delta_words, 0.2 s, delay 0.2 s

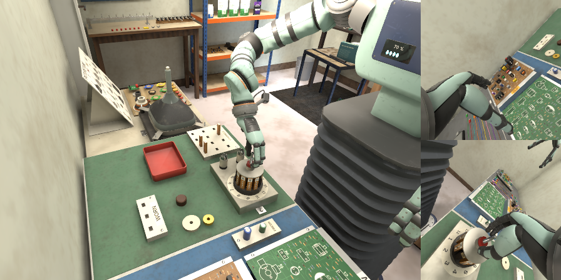R 120 433 511, 0 100 0, 26 0 -97, 32, tips 13 17 105, 20 61 105, 5 62 105. L 263 246 187, 0 100 0, 90 0 43, 81, tips 13 10 103, 18 -89 104, 3 -90 105. Base. Camera 562, 1 59 81, 100 -2 0

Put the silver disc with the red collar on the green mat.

R down 5 near 1 close 1t500500500i500500500m500500500 L right 0 B500500500
